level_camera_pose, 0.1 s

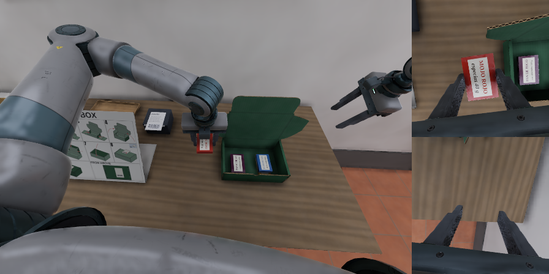R 512 444 415, -6 97 25, 5 -25 97, 70. L -5 489 326, 0 98 18, 100 0 0, 59. Base. Head 9 54. Camera 642, 0 81 58, 100 0 0
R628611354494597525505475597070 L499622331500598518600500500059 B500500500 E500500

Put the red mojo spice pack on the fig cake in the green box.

L515626327501598518600500496054
